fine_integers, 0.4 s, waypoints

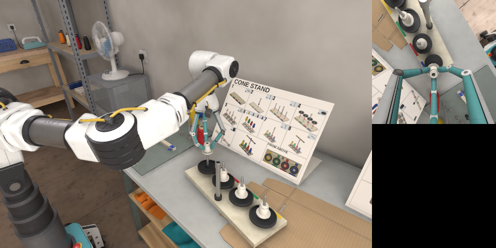R 568 -470 135, 0 -1 -100, -35 94 -1, 19, tips 0 -17 199, 14 7 199, -13 7 199. Base. Camera 73 -961 630, 55 67 -50, 75 -66 -6
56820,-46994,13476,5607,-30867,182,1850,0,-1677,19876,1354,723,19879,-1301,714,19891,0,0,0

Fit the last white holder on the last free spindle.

56820,-46994,8876,5497,-30892,109,375,0,-325,19436,-342,-256,19187,413,-264,19195,-4,36,0
